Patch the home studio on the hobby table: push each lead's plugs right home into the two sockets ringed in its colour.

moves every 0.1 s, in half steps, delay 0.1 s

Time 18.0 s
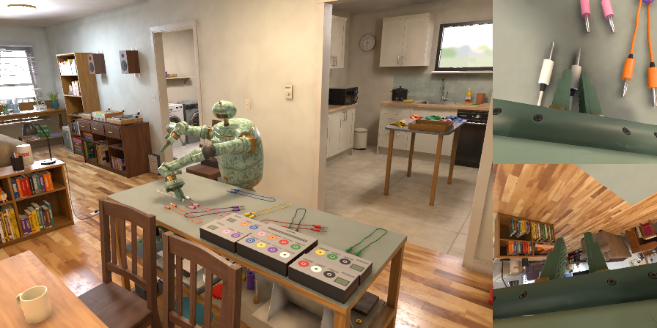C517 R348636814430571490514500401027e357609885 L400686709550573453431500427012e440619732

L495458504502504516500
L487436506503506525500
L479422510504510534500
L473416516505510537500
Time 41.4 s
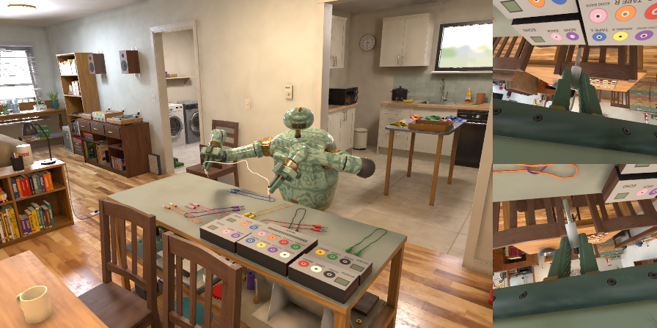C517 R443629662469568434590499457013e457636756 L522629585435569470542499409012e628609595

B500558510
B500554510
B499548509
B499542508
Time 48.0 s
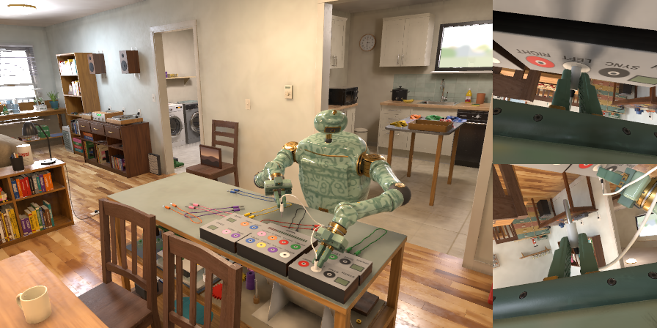C517 R528634553504540409600500504013e516644667 L554670507442568455562501421013e650629565

hold
hold
hold
hold
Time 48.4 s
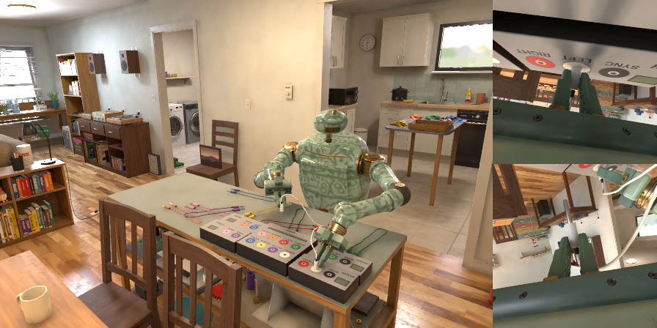C517 R528633553504540409600500504013e516644667 L554670507443569456562501421012e649629565

hold
L503498502498500499514
hold
L502500501501500498500
hold
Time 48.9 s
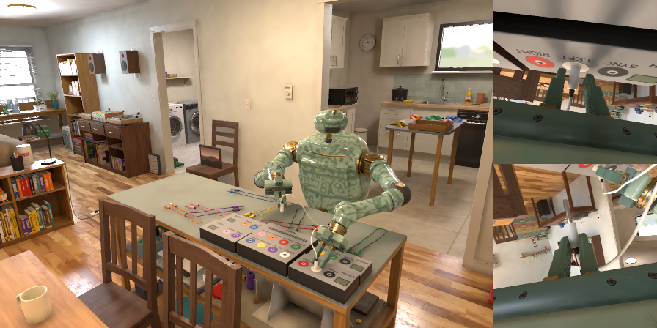C517 R529633553504540409600500504013e516644667 L554669507443569455562500421026e650629565

hold
L501498503
L502496504
L512484510
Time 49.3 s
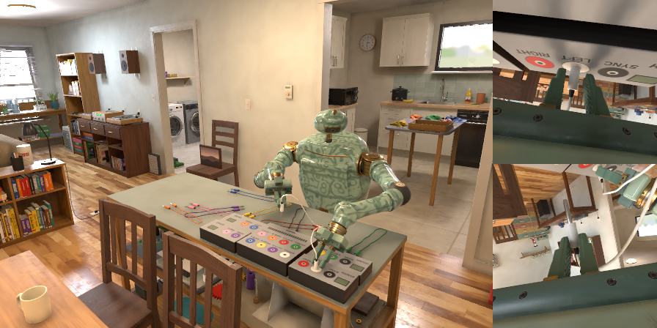C517 R529633553504540409600500504013e516644667 L554669507443569456562500421026e649629565

L524468518e533478497
L536446526
L541432532
L542424534
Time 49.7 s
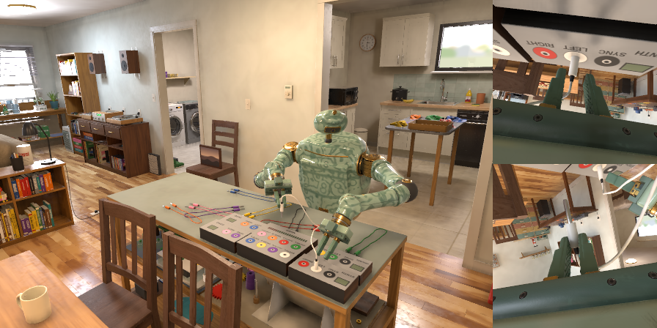C517 R528633553504540409600500504013e516644667 L560661511443569455562500421026e656625565

L540422533
L539422532
L536424528
L528440523
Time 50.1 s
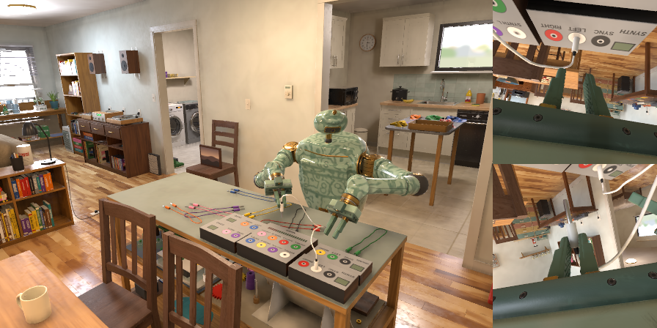C517 R528633553504540409600500504013e516644667 L569644518443569455562500421026e666619566

L519460515
L507480507
L503492502
hold
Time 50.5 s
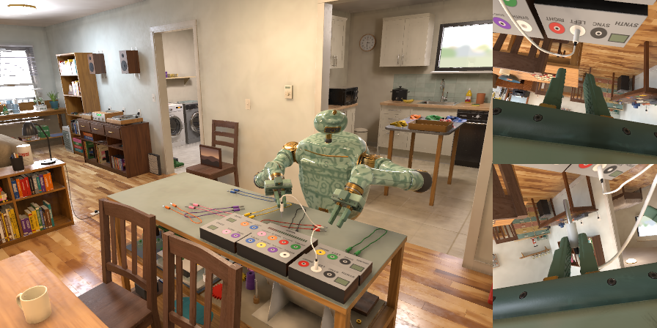C517 R528634553504540409600500504013e516644667 L572637521443569456561500421026e670616567

hold
hold
B501507506
B501519517
B502532529
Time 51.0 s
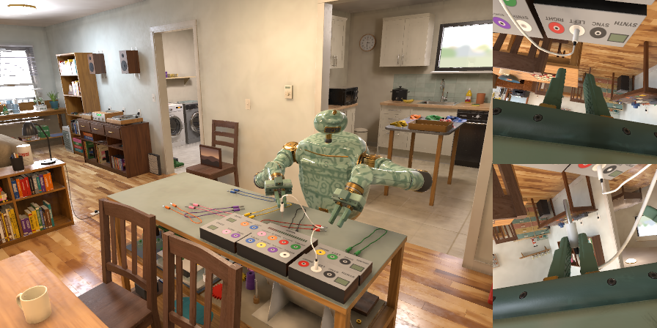C517 R529633552505540409600500505013e517644666 L573637520444569455562499421026e672616566

B503543539
B503550544
B503553547
B502552546
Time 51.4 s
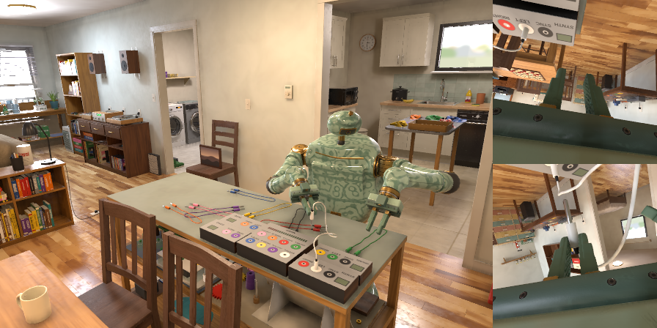C517 R560634529514540410599500516013e534644641 L607637502449569449570500429026e699616560

B502548542
B502539535
B502528525
R494498506498500499500 B501514513
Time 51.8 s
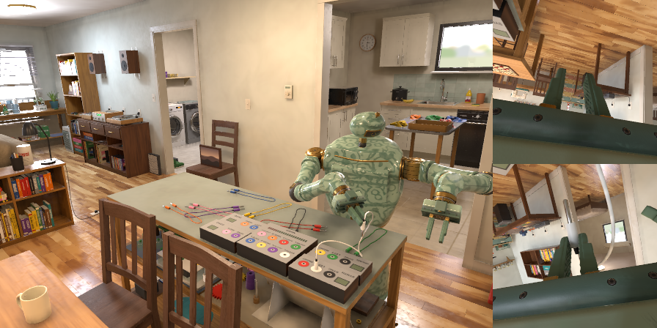C517 R598634507525541412596500528013e558644616 L648637487455569443578500438026e732616556

hold
hold
hold
hold
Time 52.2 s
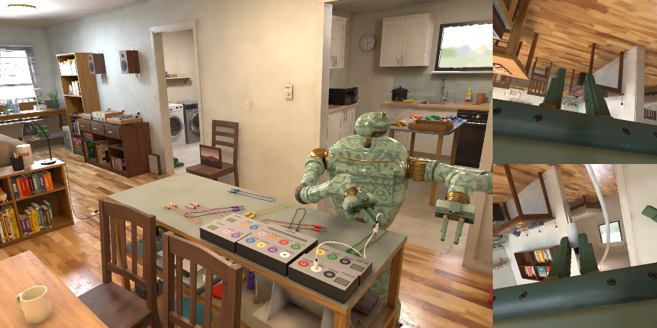C517 R604633505528540413595500530013e562644612 L654637485457569442580500440026e737616555

hold
hold
hold
R502498501
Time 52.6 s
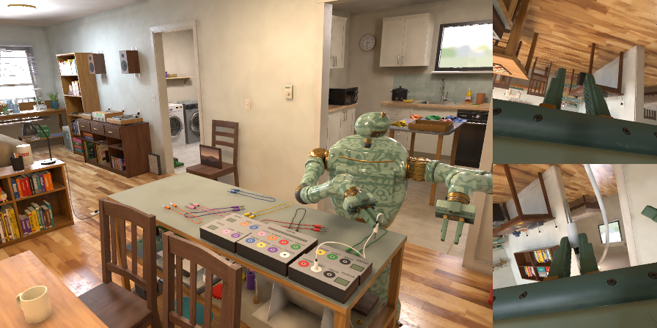C517 R604634505528540413595500530013e562644612 L655637485457569442580500440026e737616555

hold
hold
R496498502503504499500
R492500505507510500500
R481500507514516500500
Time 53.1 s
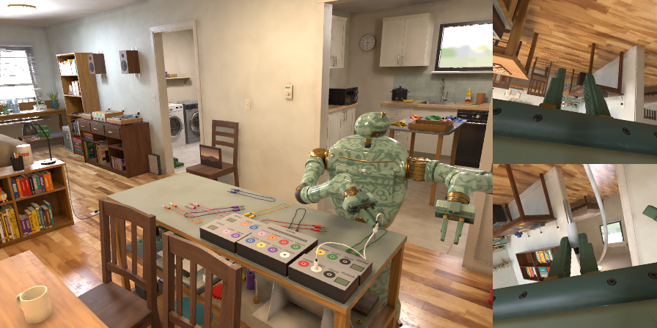C517 R604634505526541413596499528013e562644612 L655637485457569442580500440026e737616555

R466498512520524499500
R450496518520530499500
R441494521519532500500
R433494523519532500500
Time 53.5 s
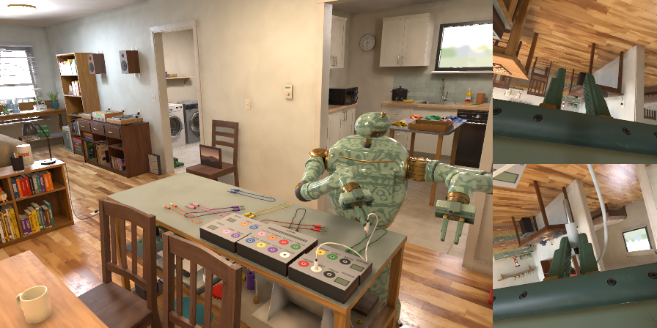C517 R595633508510552415600496509013e562641611 L655637485457569442580500440026e737616555

R430494524516532501500
R426492526513534501500
R423492527512536500500
R423492527511536502500
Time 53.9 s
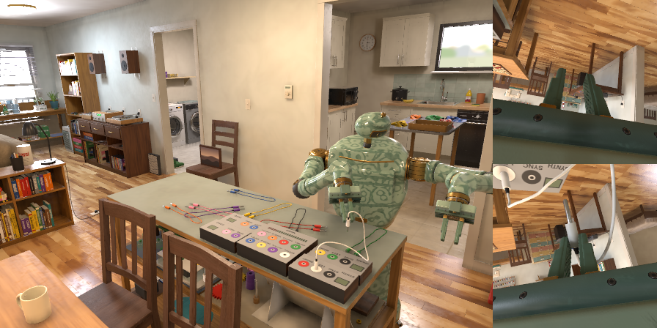C517 R579632513489561422599497484013e559637611 L655637485457569442580500440026e737616555

R425492528508536503500
R426492526505536503500
R426490526504536505500
R426492526503536507500e488486504
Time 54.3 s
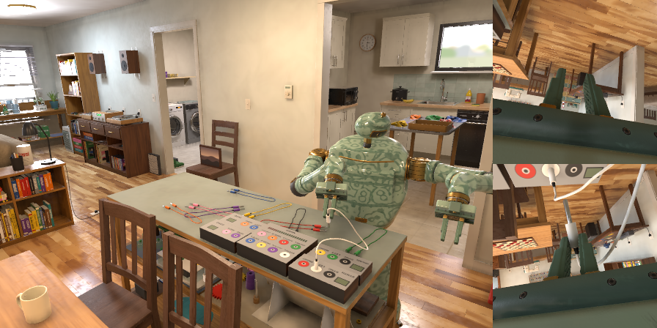C517 R563630519468565431591500458013e556635612 L655637485457569442580500440026e737616555

R429492525500538507500
R432492525498538506500
R436494525497536508500
R440494523495534508500
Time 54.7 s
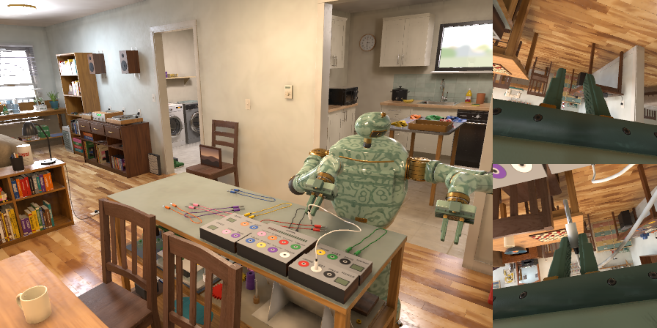C517 R547628524447562443575504434013e555633613 L655637485457569442580500440026e737616555

R444496521493534510500
R451498521492534512500
R459498519490534512500
R468504513490532512500
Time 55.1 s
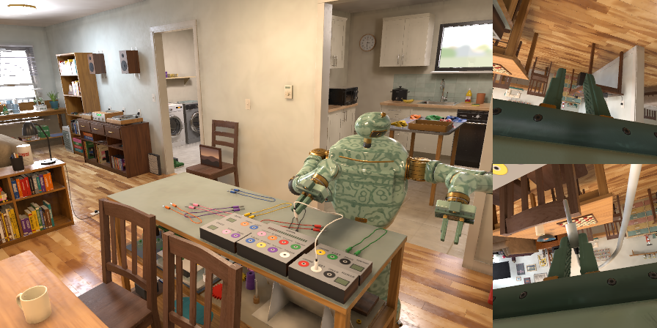C517 R536628528429555456556505417013e554633613 L655637485457569442580500440026e737616555

R477514509489532514500e512504493
R482536505489528514500
R484560502488524511500
R484580499493516507500
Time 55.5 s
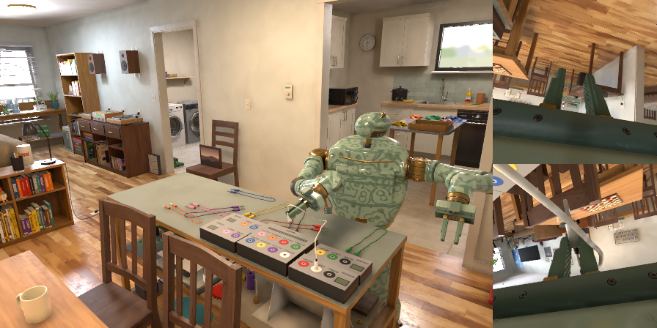C517 R530633530415543469535502406013e557635612 L655637485457569442580500440026e737616555

R485592497
R488582497499500502500e494528513
R491558499
R496530500
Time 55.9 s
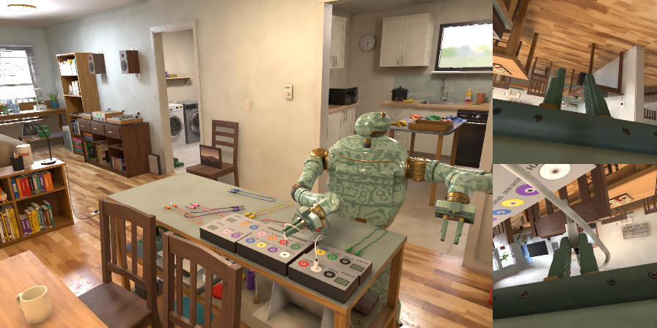C517 R527651529412539472531500405013e558643613 L655637485457569442580500440026e737616555

R500512500
R500502500
hold
hold
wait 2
